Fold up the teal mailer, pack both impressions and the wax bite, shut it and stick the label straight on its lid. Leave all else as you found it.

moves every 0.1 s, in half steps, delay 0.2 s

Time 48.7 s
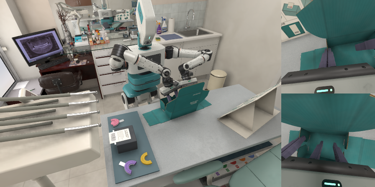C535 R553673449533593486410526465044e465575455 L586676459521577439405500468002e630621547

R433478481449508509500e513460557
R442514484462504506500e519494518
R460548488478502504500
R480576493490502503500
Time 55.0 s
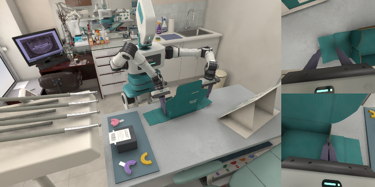C535 R536685444524577440407500463002e478575461 L610679477495600498407495463068e631617551

L458470480
L456478481
L465484484499502504460
L504484499499502504460
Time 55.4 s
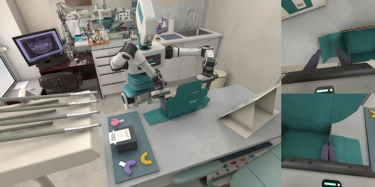C535 R536685444524577440407500463002e478575461 L603671475495600498407495463067e630614547

L545478515499500504460
L571486525
L573502526500500500460
L569520525499500498474
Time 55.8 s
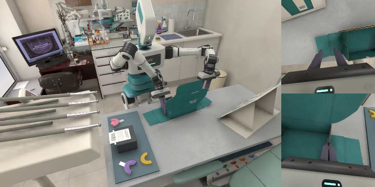C535 R536685444524577440407500463002e478575461 L607667476493600497407493463037e630613548

L559534521
L541546514e504508522
L522552506
L509556502
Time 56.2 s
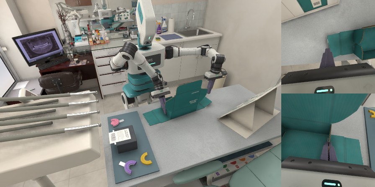C535 R536685444524577440407500463002e478575461 L619670481493600497407493463000e632615557

L502560499
L499548496501500502500
L495530495499500504500
L483514490495500512500
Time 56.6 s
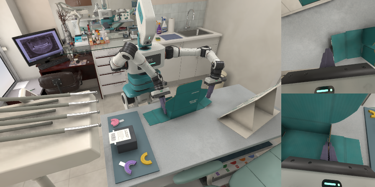C535 R536685444524577440407500463002e478575461 L622684482494600497407493463000e633618559

L474500488493500519500
L481486491491500521500
L486476493492500523540
L485464491490500525540
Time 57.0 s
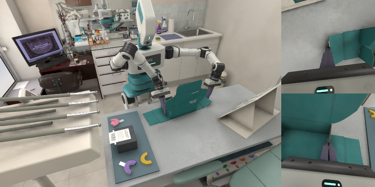C535 R536685444524577440407500463002e478575461 L619685481484598493409483464000e633620560

L483454490489500530540
L476450488486500535540
L469452485485500537540
L469462485485500537533
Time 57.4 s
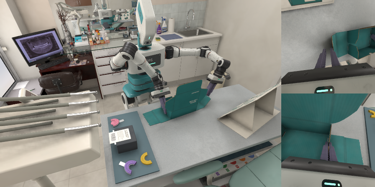C535 R536685444524577440407500463002e478575461 L615676479464592485414461466029e633620563

L467470486487500537500
L465476484492500523500
L462482483
L458488480e500494492
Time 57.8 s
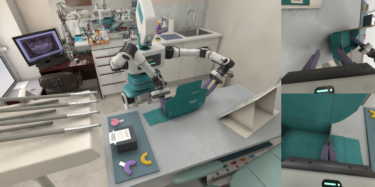C535 R536685444524577440407501463002e478575461 L608668477441578477428437471072e633622565

L453494479e500494484
L448498476e499496482
L448500476e499498480
L453504479e499498480
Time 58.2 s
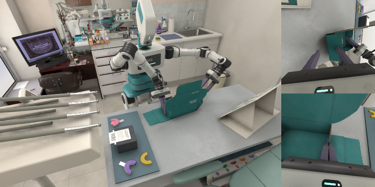C535 R536685444524577440407500463002e478575461 L598665473441577476429436472072e633621563

L460508482
L467514484
L472520487501502502473
L476524488
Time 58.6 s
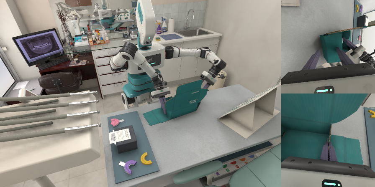C535 R536685444524577440407500463002e478575461 L588666469441577476429436472073e633621560

L479524489502500499500
L483518492503500495500
L486512493504500491500
L486510493507500481500
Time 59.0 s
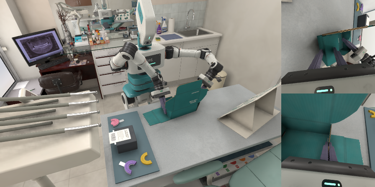C535 R536685444524577440407500463002e478575461 L583670466440577476429436472046e632622557

L486512493512500474500
L490514494514500465497
L495518497516500460496
L497518497518500458500
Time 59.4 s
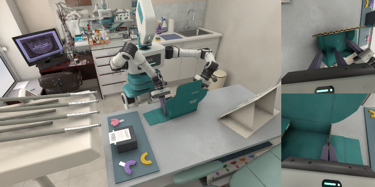C535 R536685444524577440407500463002e478575461 L580671465453586481420450468046e631620551

L497520497516502460503
L497526497516502465500
L499532498514500467497e470478442
L504536499511500470500
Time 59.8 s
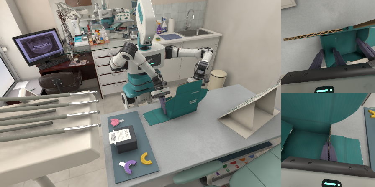C535 R536685444524577440407500463002e478575461 L579674465482598493409481464042e627614538

L508538500510500475490
L509534502509500481500
L509530502507500486492
L511522503504500493500
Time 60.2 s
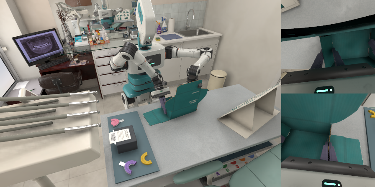C535 R536685444524577440407500463002e478575461 L581681466505600501407505463037e621610527

L504516501501500498490
L506510500500500500500
L504508501501500504490
L506506500500500506490
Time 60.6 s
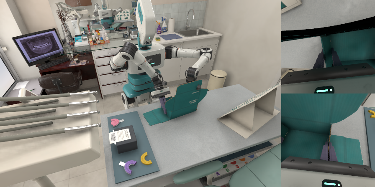C535 R536685444524577440407500463002e478575461 L583683466509600503408510463026e620611525

L504506501498500507490
L504504501498500509491
L502504499498500509492
L502504499499500502493
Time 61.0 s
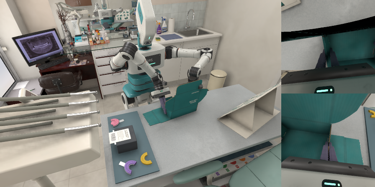C535 R536685444524577440407500463002e478575461 L583683466503600500407503463015e622612528

L502502499500500500495
L501502498502500499495
L499502498502500499495
L499502498
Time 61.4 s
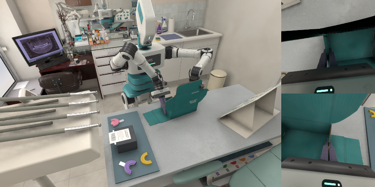C535 R536685444524577440407500463002e478575461 L583683467500600499407500463009e623613530

hold
hold
hold
hold
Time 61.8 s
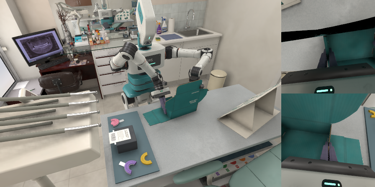C535 R536685444524577440407500463002e478575461 L583683467501600499407500463008e623613530

R497516503500500500519 L499502498501500502509
R497510503
R497508503
R494504500
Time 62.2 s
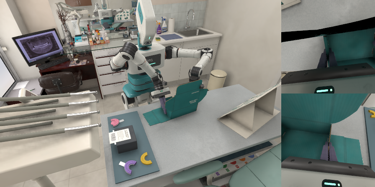C535 R536685444524577440407500463003e478575461 L583683467501600499407500463008e623613530

R494480500
R496448499
R500418500e457446524
R503408503500496500500e450442530
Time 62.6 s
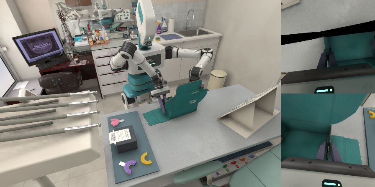C535 R535681444524577440407500463021e477574462 L583683466500600500407500463009e623613530

R520420520498482501500
R537442538496464499497
R551468553495450497500
R561488565497442497500
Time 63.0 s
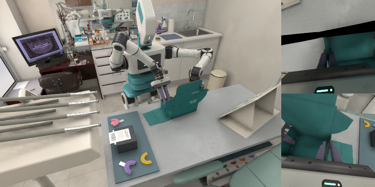C535 R537665446527576442409500458021e466563467 L583683466500600500407500463009e623612530

R564496568497440497497e494506491
R564498568497438495500e495510489
R567496565497438495497e495516483
R570496560498440494500e501520481
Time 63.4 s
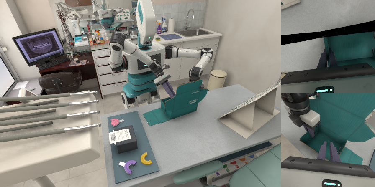C535 R549660459550574455434500425015e463562466 L583683466500600500407500463009e623612530

R577494550498444494497e513516488
R581498539500452494500e532516496
R581516526501472496497e555526496
R575538517e571542494 L500502500
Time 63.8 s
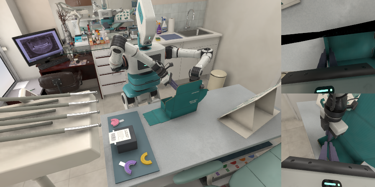C535 R567659473569570483477500403008e464565464 L583683466500600500407500463009e623612530

R548540510500500500497e552544486 L500508500
R517532502e522536480 L500514500
R501528498e509532479 L500518500
R498532499e507530481 L500520500
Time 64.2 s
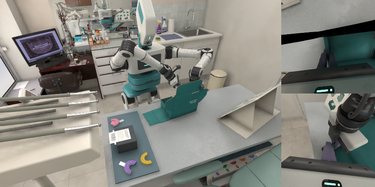C535 R580665477571570489485500401000e476572463 L583683466500600500407500463010e623612530

R499534498e509522487 L500520500
L500520500
hold
hold
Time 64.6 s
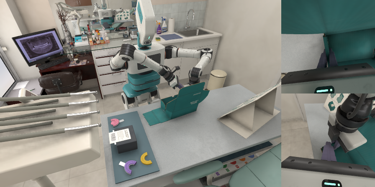C535 R580666477573568489485499401000e476576459 L583685466500600499407500463010e623613530

hold
R498536499 L500510500502500499509
R498540499
hold
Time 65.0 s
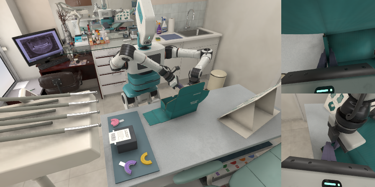C535 R580666477573568489485499401000e476576459 L583686466500600499407500463010e623614530

hold
hold
hold
hold
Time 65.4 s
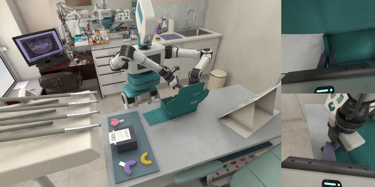C535 R580666476573567489485499401000e476577458 L583686467500600500407500463010e623614530

R499536498 L499506498500500500490
R499512498
R493484498 L499508498
R465466493e464448526
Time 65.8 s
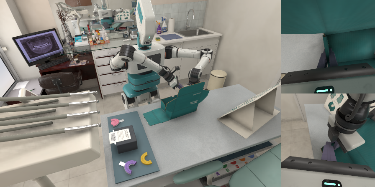C535 R580666476573568489485500401000e476577458 L583686467500600499407500463010e623614530

R431460483501502504500e434446515
R410480472503512510500e432444524
R405498463507524517540e450438546
R410506456509532525540e465442557
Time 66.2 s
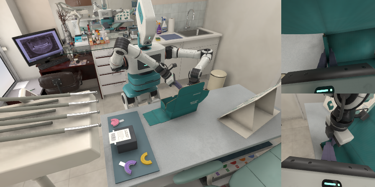C535 R572660475571570489485500401000e468568463 L583686467500600499407500463009e623614530

R413504446512538528540e464468528
R414506442516542529540e453502486
R411508439518542530540
R411506439520542530540
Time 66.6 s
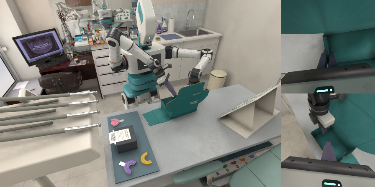C535 R551660464553582479460502409000e458558471 L583686466500600499407500463009e623614530

R413504438522542527540
R414506440525542524540
R414510442527544524540e459540461
R418522447527544522540e459556453
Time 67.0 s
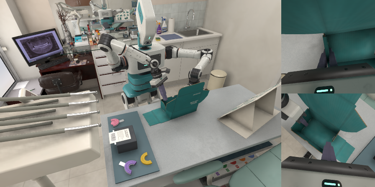C535 R532661451528594481433505426005e447562464 L583686466500600499407500463009e623614530

R421536453527542518527e457572447
R427552459526538514500e459576453
R435564466521530511500e463572462
R452578475512518507500e473566470
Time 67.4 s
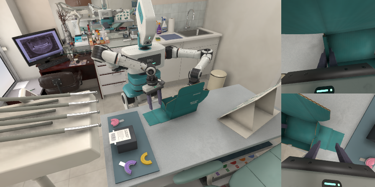C535 R514666440511599496412507452065e437574454 L583686466500600499407500463009e623614530

R471586485e483562474
R488570493e493546481
R497542497e504522491
R502518499
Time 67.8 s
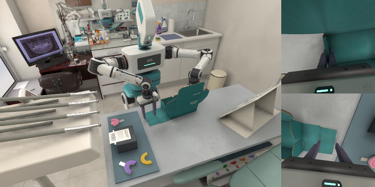C535 R505681436507600503407507463065e431589447 L583686466500600499407500463009e623614530

hold
R502504499
hold
hold
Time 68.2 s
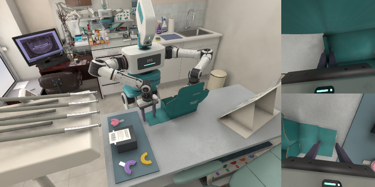C535 R504687435506600502407506463065e431592445 L583686466500600499407500463009e623614530

R504504501
R509504504
R514504505
R519504507
R516500506
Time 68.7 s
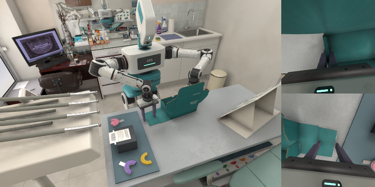C535 R505687436505600502407506463066e432592445 L583686466500600499407500463009e623614530

R511494503
R509486504
R509478504
R514470505
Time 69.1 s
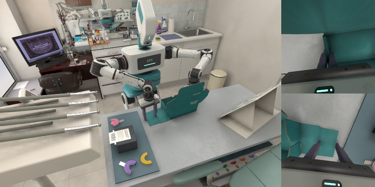C535 R506687436505600502407505463066e434592445 L583686466500600499407500463009e623614530

R518464506
R525460508
R530458511
R537460513
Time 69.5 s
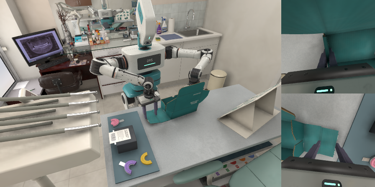C535 R507681437505600502407505463066e433590446 L584686466501600499407500463009e623614530

R540466516e526480505
R544474517e528480505
R539480514501500498460
R502478501501500498460
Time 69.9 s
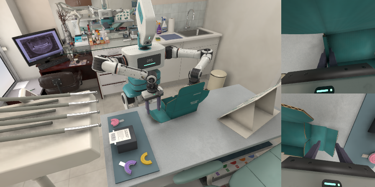C535 R513672439505600502407505463066e438586447 L584686466501600499407501463009e623614530

R460472484501500498460
R435482472
R428498471500500500460
R431516473500500500473e439514510
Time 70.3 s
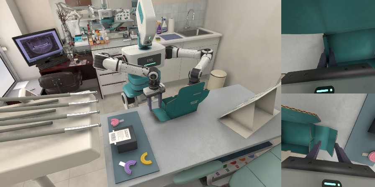C535 R513667439506600502407507463049e436584448 L584686466501600499407500463009e623614530

R438530475e449516509
R456542483
R477550490
R490556494
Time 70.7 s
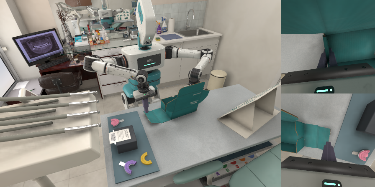C535 R498670433507600503407508463000e422587450 L583686466501600499407500463009e623614530

R498558499
R502548499
R506534500501500498500
R516516506504500491500e488528495
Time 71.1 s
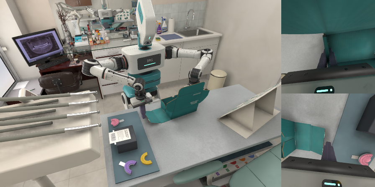C535 R495680432507600503407507463000e421593448 L583686466500600499407500463009e623614530

R527502509506500482500
R523488508509500479500
R514476505508500477540
R514464505510500475540
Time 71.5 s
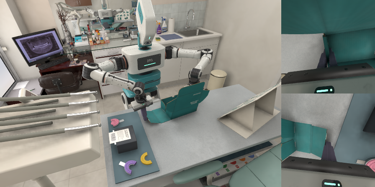C535 R498686433514599505408515464000e419598447 L583686466500600499407500463009e623614530

R518454506511500472540
R525450508514500467540
R530450511515500463540
R533458514514500461540
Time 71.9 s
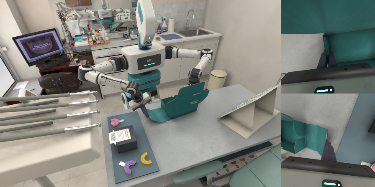C535 R501680434529595511412531465000e410602450 L583686466500600499407500463009e623614530

R535468514515500463533
R535474514512500474500
R537478513e513494493
R544484517e526478487
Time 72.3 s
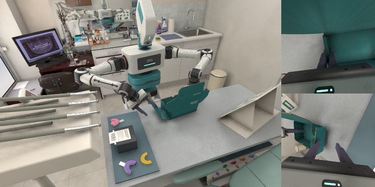C535 R508669437556580522426560471072e403608453 L583686466500600499407500463009e623614530

R548492518e533482483
R551498520
R553498521
R549502520
